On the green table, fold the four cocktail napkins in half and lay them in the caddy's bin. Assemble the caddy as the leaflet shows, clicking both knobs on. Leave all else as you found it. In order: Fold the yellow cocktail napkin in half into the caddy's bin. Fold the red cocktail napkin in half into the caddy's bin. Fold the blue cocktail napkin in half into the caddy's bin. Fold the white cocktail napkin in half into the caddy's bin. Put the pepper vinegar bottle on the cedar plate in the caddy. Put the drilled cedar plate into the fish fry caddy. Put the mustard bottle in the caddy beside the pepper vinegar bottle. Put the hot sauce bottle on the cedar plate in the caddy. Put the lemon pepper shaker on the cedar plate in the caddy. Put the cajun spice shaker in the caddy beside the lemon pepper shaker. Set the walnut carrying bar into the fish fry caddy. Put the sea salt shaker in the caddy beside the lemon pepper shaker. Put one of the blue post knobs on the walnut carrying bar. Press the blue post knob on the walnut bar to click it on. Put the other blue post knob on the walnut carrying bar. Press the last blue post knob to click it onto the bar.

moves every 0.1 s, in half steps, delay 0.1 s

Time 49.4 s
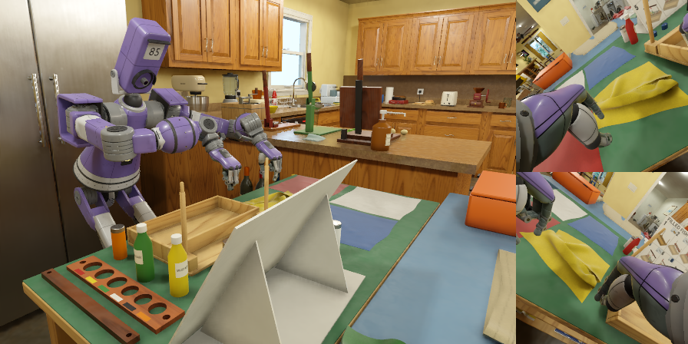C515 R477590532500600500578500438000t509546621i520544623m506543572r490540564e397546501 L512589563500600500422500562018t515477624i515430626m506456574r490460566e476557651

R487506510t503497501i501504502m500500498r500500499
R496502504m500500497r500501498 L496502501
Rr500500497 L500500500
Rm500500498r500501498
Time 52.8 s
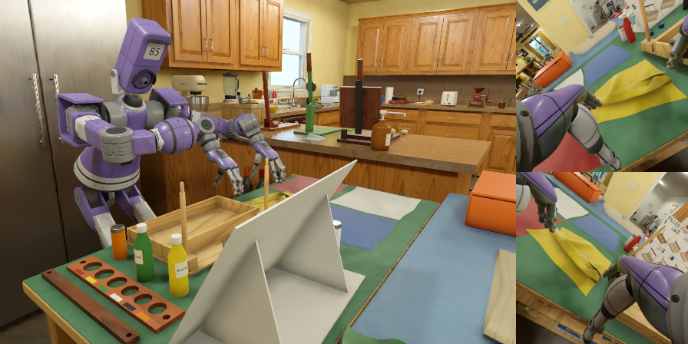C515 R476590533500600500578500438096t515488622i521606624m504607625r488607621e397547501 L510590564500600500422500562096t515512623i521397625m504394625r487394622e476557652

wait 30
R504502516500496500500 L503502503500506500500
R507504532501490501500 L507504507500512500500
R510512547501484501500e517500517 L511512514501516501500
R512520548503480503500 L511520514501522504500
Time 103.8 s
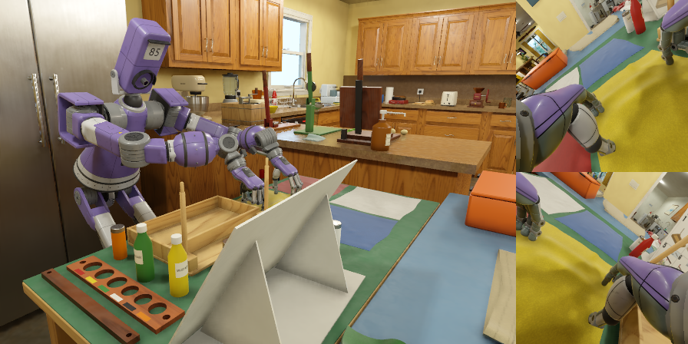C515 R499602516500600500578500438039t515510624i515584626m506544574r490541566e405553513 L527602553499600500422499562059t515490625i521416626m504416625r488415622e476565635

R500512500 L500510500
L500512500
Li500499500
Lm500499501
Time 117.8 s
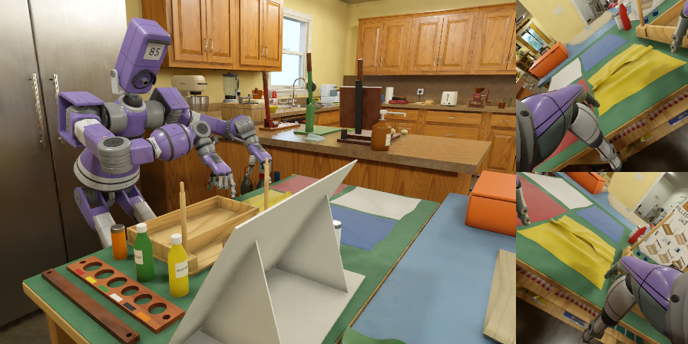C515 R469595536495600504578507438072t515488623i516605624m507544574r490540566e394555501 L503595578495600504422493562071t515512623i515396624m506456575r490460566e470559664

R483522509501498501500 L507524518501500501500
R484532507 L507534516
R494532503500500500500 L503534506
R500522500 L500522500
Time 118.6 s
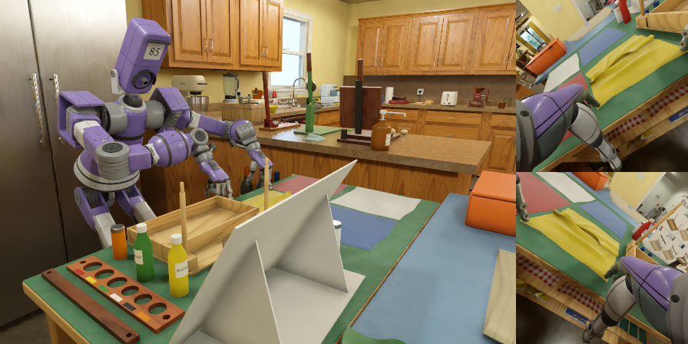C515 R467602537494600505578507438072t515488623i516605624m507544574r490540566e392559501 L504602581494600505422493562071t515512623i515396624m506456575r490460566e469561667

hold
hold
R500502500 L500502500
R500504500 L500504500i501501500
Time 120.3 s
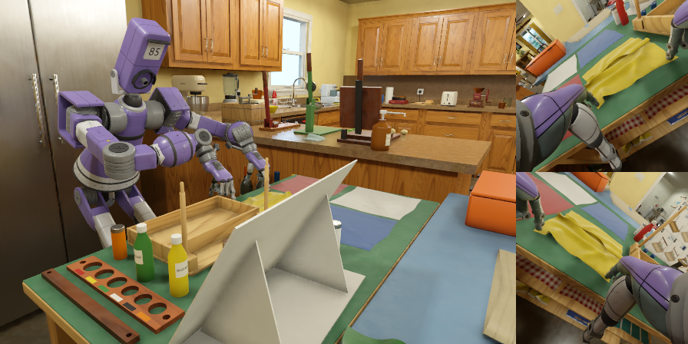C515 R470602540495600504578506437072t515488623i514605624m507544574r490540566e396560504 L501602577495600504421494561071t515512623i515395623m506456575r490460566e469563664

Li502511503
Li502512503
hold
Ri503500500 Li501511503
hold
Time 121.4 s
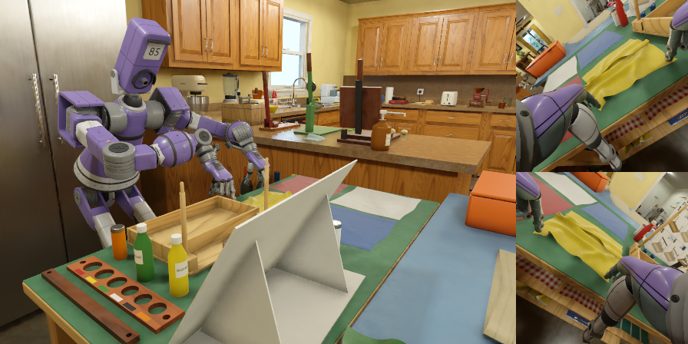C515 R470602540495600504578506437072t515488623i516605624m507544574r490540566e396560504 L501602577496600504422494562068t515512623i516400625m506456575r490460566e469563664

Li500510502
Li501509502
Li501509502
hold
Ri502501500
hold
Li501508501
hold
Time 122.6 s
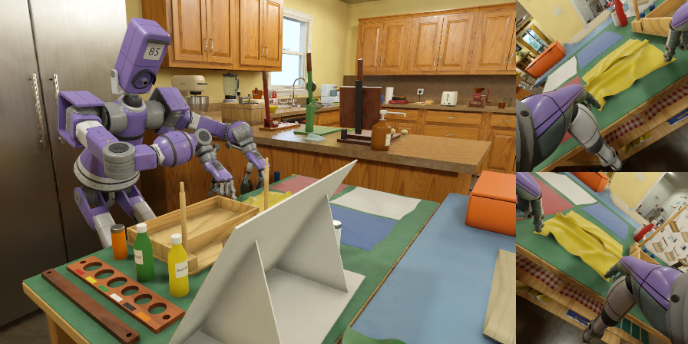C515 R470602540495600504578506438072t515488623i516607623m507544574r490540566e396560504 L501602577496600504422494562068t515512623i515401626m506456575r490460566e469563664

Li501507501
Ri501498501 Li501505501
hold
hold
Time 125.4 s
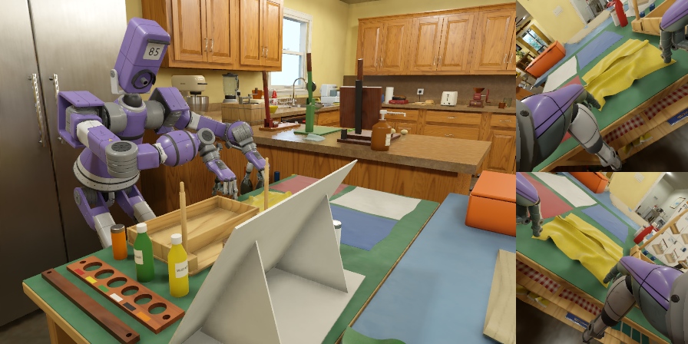C515 R473602540495600503578506437065t515487623i513592627m507544574r490540566e398559506 L501602577496600504422494562068t515512623i515401625m506456575r490460566e469563664

Ri505502500
Ri505504500 Li501506501
Ri505504500
Ri505504500
R503508503i505505499
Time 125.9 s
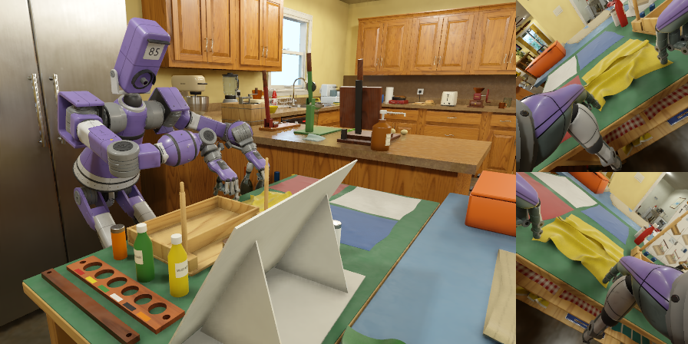C515 R474602541495600503578506437066t515487623i515593627m507544574r490540566e398559507 L501602577496600504422494562068t515512623i515401625m506456575r490460566e469563664

hold
Ri504505499
hold
Li501507502
Ri502504500
Ri502503500
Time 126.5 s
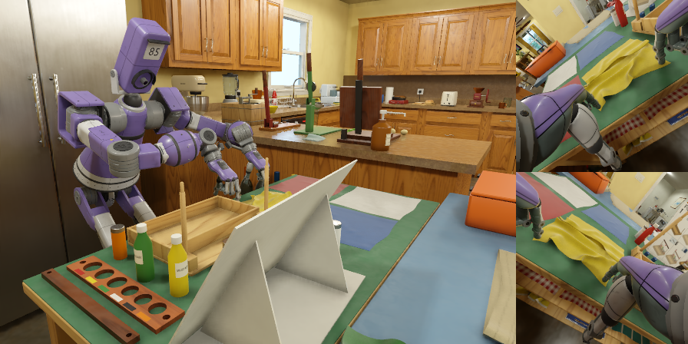C515 R474602541495600504578506438067t515487623i517595626m507544574r490540566e398559507 L501602577496600504422494562068t515512623i515401626m506456575r490460566e469563664

hold
Ri502503499
Ri501504499 Li501506501
Li501505501
hold
Ri501503500
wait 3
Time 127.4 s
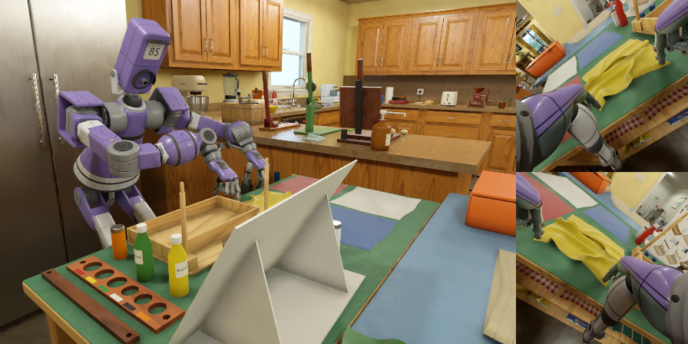C515 R474602541495600504578506438067t515487623i516595626m507544574r490540566e398559507 L501602577496600504422494562068t515512623i516401626m506456575r490460566e469563664

hold
Ri501504499
hold
Ri501505499 Li500505501
Ri501505499 Li500504501
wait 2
Ri501505499
R501502499t500512502i500496500 L500504500t500489502i500508501
R500494500500498500500t500518502i500491500 L500494503501500501500t500484501i500511500
R500484500499498499500t500517501i499490499 L500486503499500499500t500484501i500511500
R499478501497498497500t500512500i499491499 L500480503497500497500t500488500i500509499
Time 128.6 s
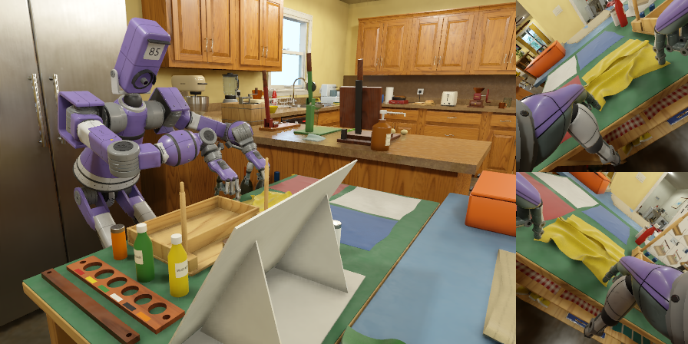C515 R474601541496600504579506439051t515501625i516590626m507544574r490540566e398559506 L501601577496600504422494562052t515500624i515410626m506456575r490460566e469562664

R499480499497500494500t500512500i500490500 L501480499494500494500t500488500i500509499
R497484494494500492500t500513500i500489500 L504482493491500492500t500487500i500511500
R497486489491500489500t501508500i501492500 L504486484490500487500t500496500i500503500
R500486483489500486500t500499500i500499500 L508486477489500486500t500486499i501514499m500500498r500499498
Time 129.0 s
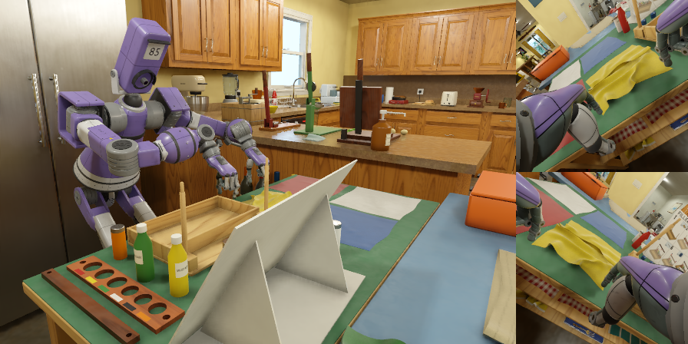C515 R474597540500600500579500439029t515516624i515577626m507544574r490540566e397558505 L502597576501600499422501563031t515485624i515421625m506456575r490460566e469561666

R503488480487500485500t500501500i500499500 L508490472489500486500t500499500i500504500m500501500r500499500
R504492479487500485500t500503500 L510494470487500485500t500498500r500500501
R507498479487500485500 L510500470487500485500t500502500m500500501
R510500479487500485500t500512498i501487498m500500499r500501499 L513504470486500483500
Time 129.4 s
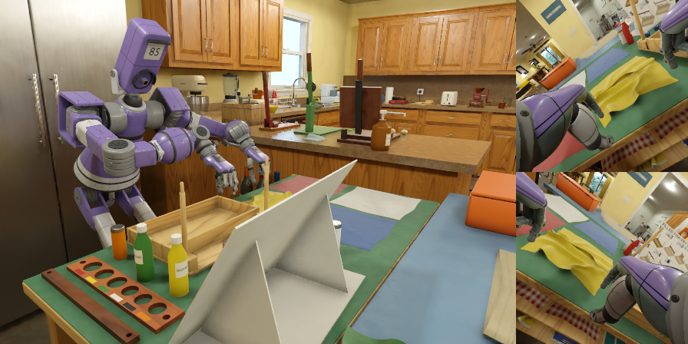C515 R475595536511599491578486439027t515518624i515575625m507544574r490540566e395558502 L504595570511599491423515562024t515481624i515426625m506457574r490460566e469564664

R510504482489500486500t500501500i500499500m500500501r500500501e491500492 L513508473487500485500
R510506482490500487500r500500501e491500492 L511512474490500485500
R507508484491500489500m500500501r500500501e493502493 L510514479491500489500
R506508489493500490500 L507514484493500490500
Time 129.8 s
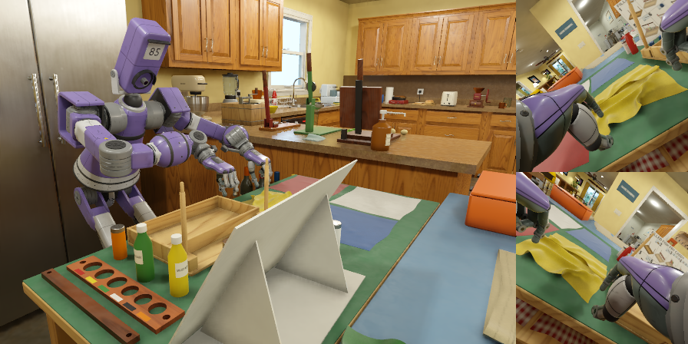C515 R477595531521596483576474441022t515521624i515573625m507544575r490540566e393558501 L507597564522596483425528560025t515481624i515426625m506456574r490460566e468569662

R504510493494500492500 L507514490493500493500
R500512494 L506516491
R499512496497500497500 L506516494
hold
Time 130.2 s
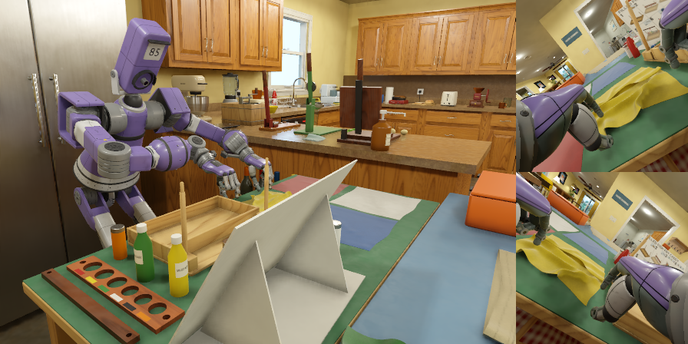C515 R478597530525595480575468442024t515520624i515574625m507544575r490540566e392559501 L508600562525594479426533559025t515481624i515426625m506456574r490460566e467571661

hold
hold
L504504499501500499500
L506502497
L508502494
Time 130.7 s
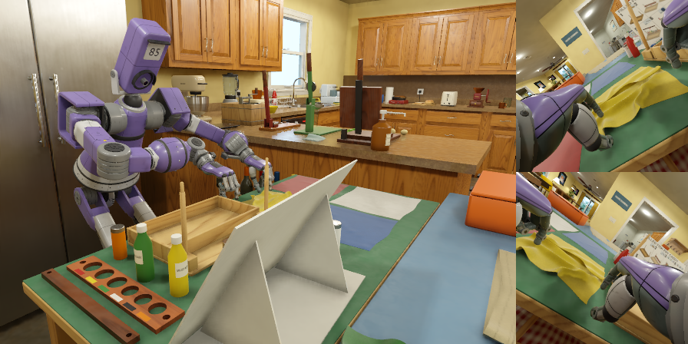C515 R478598530526594480575467442024t515520624i515574625m507544575r490540566e392559501 L509600562526594479426533559025t515482624i515426625m506456574r490460566e467571661

L511502491500498497500t499498501
L513502490
L514502489
L515504490500500500500
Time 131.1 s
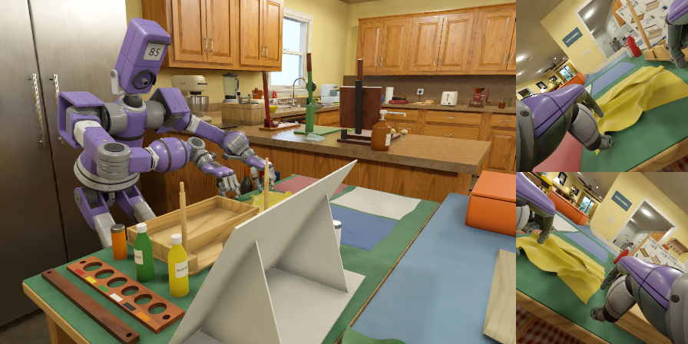C515 R478598530526594480575467442024t515520624i515574625m507544575r490540566e392559501 L511600560527594480426534559025t515481625i515426625m506456574r490460566e468572658

L513504490
L510504493t500498499
L508504494
hold
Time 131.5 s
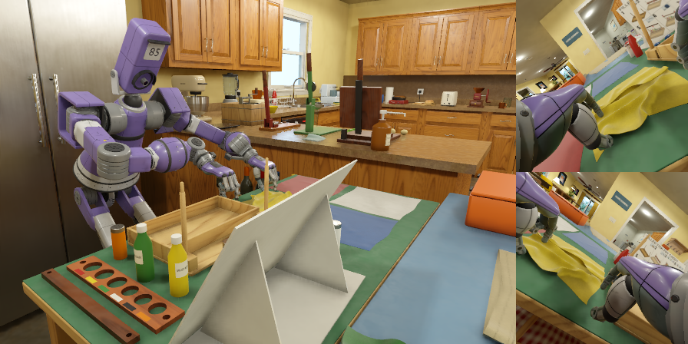C515 R478598530526594480575467442024t515520624i515574625m507544575r490540566e392559501 L513600558526594480426533559024t515480625i515426625m506456574r490460566e468572656

hold
hold
L499500496
L499500493
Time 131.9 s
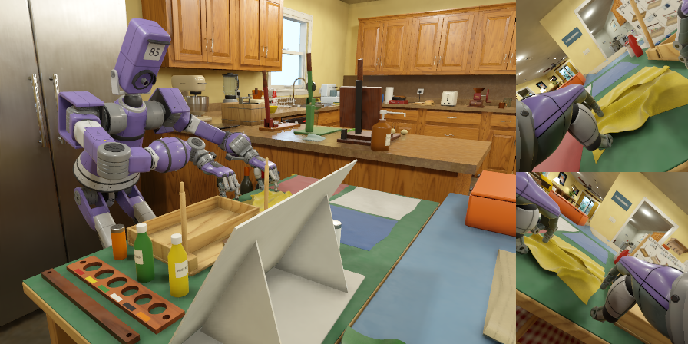C515 R478598530526594480575467442024t515520624i515574625m507544575r490540566e392559501 L513600558527594480426533559023t515480624i515426625m506456574r490460566e468573656

Lt501501500
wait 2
Lt500496500i500505500
hold
Li500505500
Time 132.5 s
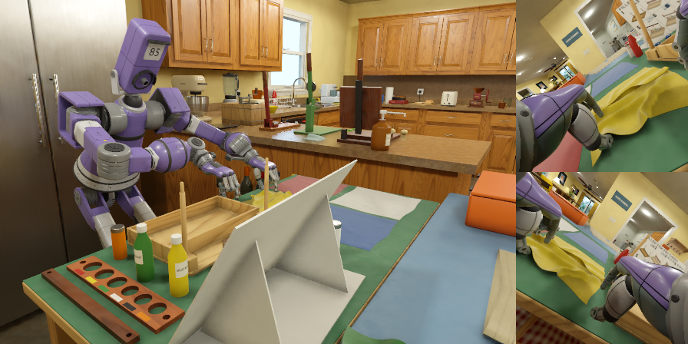C515 R478598530526594480575467442024t515520624i515574625m507544575r490540566e392559501 L513600557527594480426533559021t515478624i515428626m506456574r490460566e468573655

Lt500497500i500505500
Lt500497500i500505500
Lt500497500i500505500
Lt500497500i500505500
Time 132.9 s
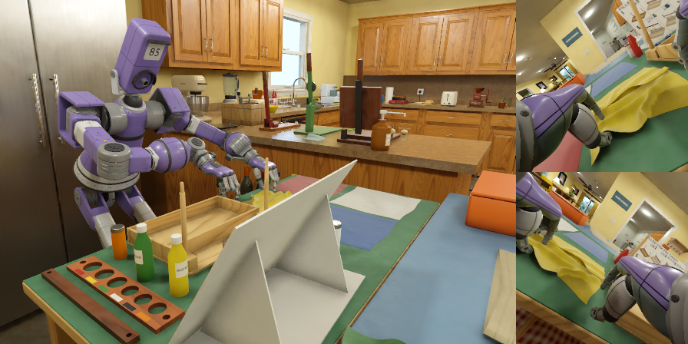C515 R478598530526594480575467442024t515520624i515574625m507544575r490540566e392559501 L513600557527594480426534559014t515474624i516434626m506456574r490460566e468573655

Lt500496500i500505500
Li500506500
Lt500496500i500506500
Lt500496500i501506500
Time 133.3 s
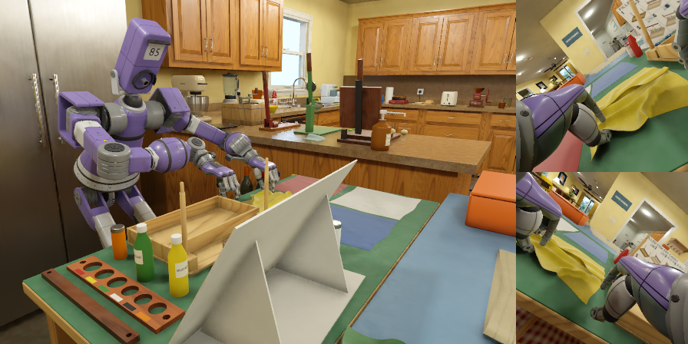C515 R478598530526594480575467442024t515520624i515574625m507544575r490540566e392559501 L513600557527594480426534559007t515470624i516440626m506456574r490460566e468573655

Lt500496500i501506500
Lt500496500i501506499
Lt500496500i501506499
Lt500496500i501505499
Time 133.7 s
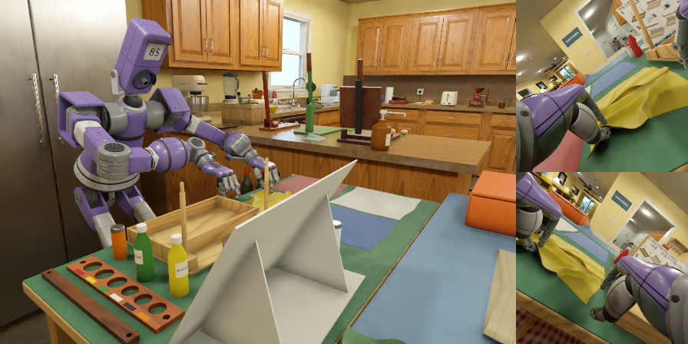C515 R478598530526594480575467442024t515520624i515574625m507544575r490540566e392559501 L513600557527594480426534559000t515466624i517447625m506456574r490460566e468573655

Lt499496500
Lt499495500i500503499
Lt499494500i500504499
Lt500493500
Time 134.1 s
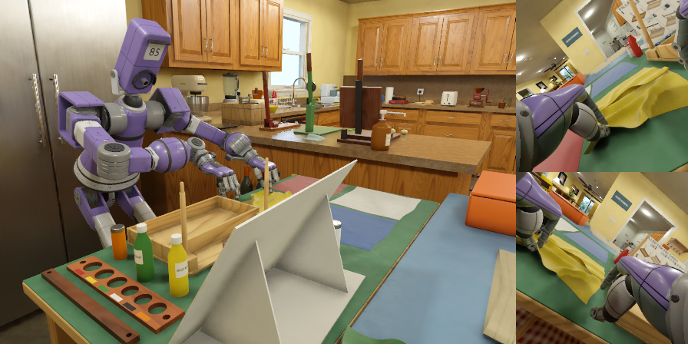C515 R478598530526594480575467442024t515520624i515574625m507544575r490540566e392559501 L513600557527594480426534559000t515463625i517449626m506456574r490460566e468573655

Lt500492499
Li500502499
Lt501489496i502509497m500500499r500500499
Lt502483494i503516494m500500497r500500497
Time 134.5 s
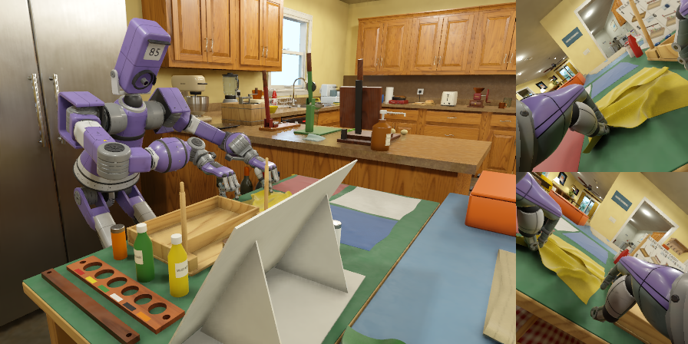C515 R478598530526594480575467442024t515520624i515574625m507544575r490540566e392559501 L513600557527594480426534559000t514461626i516447626m506456574r490460566e468573655

Lt503480492i504521492
Lt502480492m500500497r500500497
Lm500500497r500500497
Lt503478492i504519492m500500497
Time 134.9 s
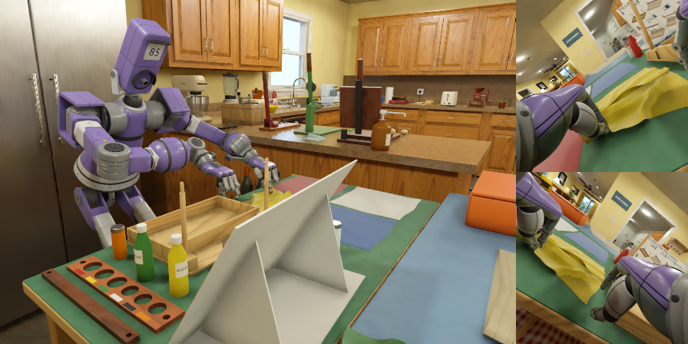C515 R478598530526594480575467442024t515520624i515574625m507544575r490540566e392559501 L513600557527594480426534559000t514461625i517449625m506456571r490460563e468573655

Lm500500497r500500497
Li503518492m500500497r500499497
Lm500500497
Lm500500497r500499497
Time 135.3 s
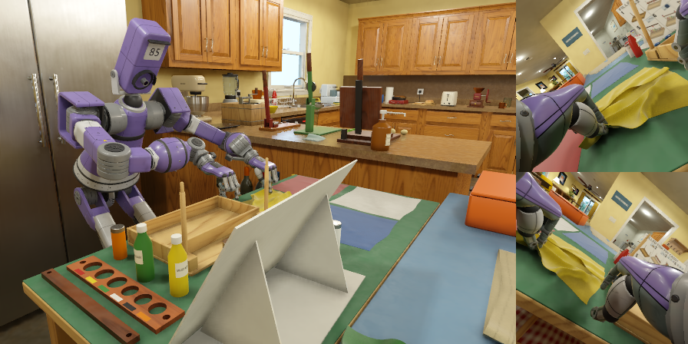C515 R478598530526594480575467442024t515520624i515574625m507544575r490540566e392559501 L513600557527594480426534559000t512460625i517451625m506456567r490459559e468573655

Lm500500497
Lr500499498
Lm500499498
Lr500499499
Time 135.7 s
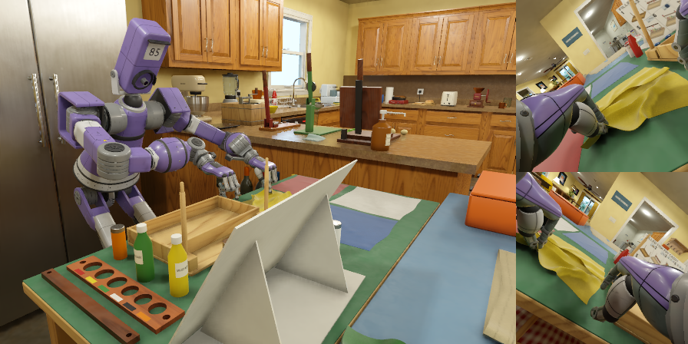C515 R478598530526594480575467442024t515520624i515574625m507544575r490540566e392559501 L513600557527594480426534559000t512459625i518451625m506455563r490458556e468573655

Lr500499499
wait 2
Li502518492
hold
Lt505479493
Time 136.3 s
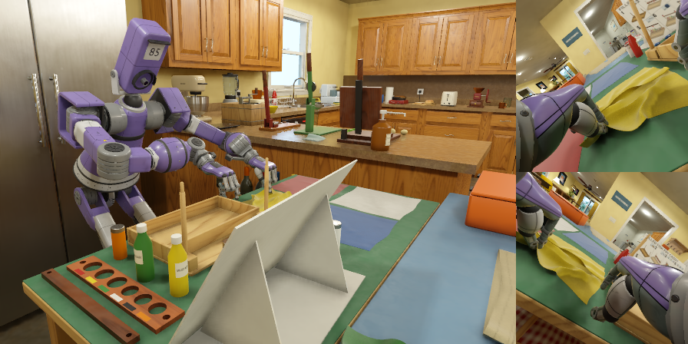C515 R478598530526594480575467442024t515520624i515574625m507544575r490540566e392559501 L513600557527594480426534559000t511459625i518451625m506455563r490457555e468573655

hold
hold
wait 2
L499494501e504490504
L499486501
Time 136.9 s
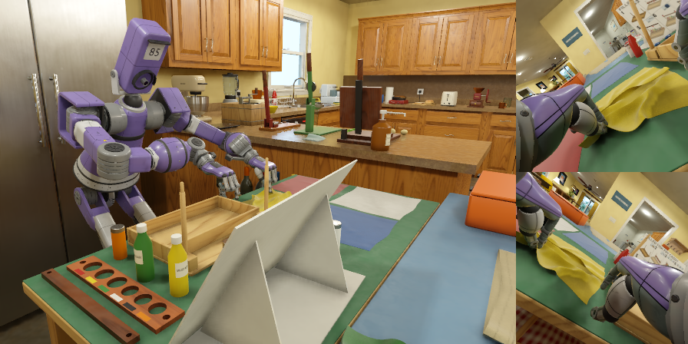C515 R478598530526594480575467442024t515520624i515574625m507544575r490540566e392559501 L513600557527594480426533559000t510459625i517451625m506455563r490457555e469572656

L499478504497500500500
L497476506
L497470506
L497466506
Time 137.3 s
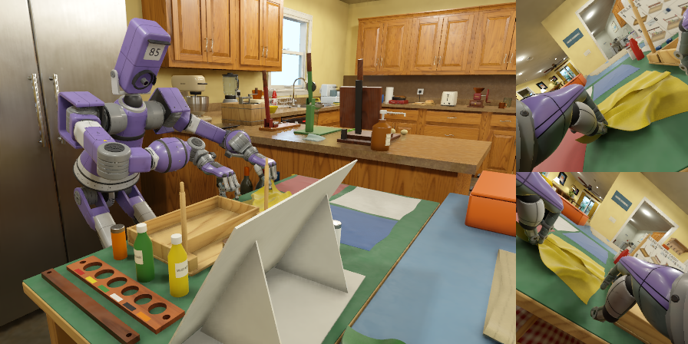C515 R478598530526594480575467442024t515520624i515574625m507544575r490540566e392559501 L513596558527594478426534558000t510459625i517451625m506455563r490457555e469570657

L497462509
L496460510
L496462510
L494462509
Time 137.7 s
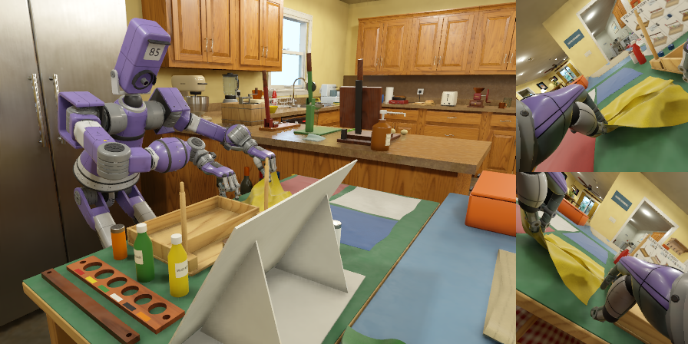C515 R478598530526594480575467442024t515520624i515574625m507544575r490540566e392559501 L512588560527594478426534558000t510459625i517451625m506455563r490457555e470567658

L496470507
L497474509
L499478507
L499482504
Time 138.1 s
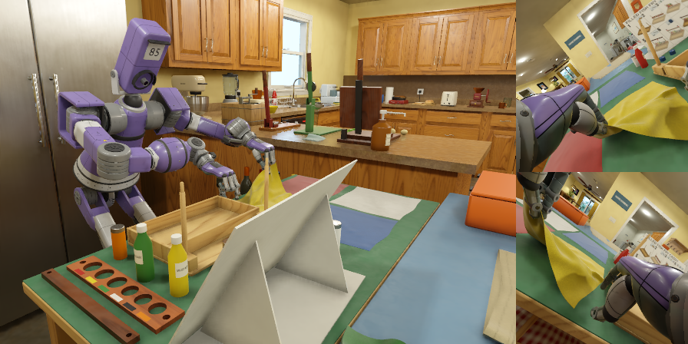C515 R478598530526594480575467442024t515520624i515574625m507544575r490540566e392559501 L511582561527594478426534558000t510459625i517451625m506455563r490457555e471564659

hold
L499498501
hold
hold
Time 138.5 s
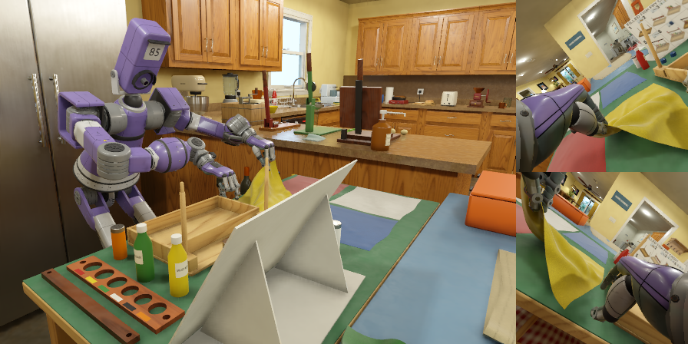C515 R478598530526594480575467442024t515520624i515574625m507544575r490540566e392559501 L511580562527594478426534558000t510459625i517451625m506455563r490457555e471564659

hold
R499500507 L500500500500504500500i503518492
R499500516 L500500500500506500500t506481494i503517493
R500500523 L501500501500508500500t506482494i503516493
R502500524499502499500 L501500501500508500500t506483495i503515494
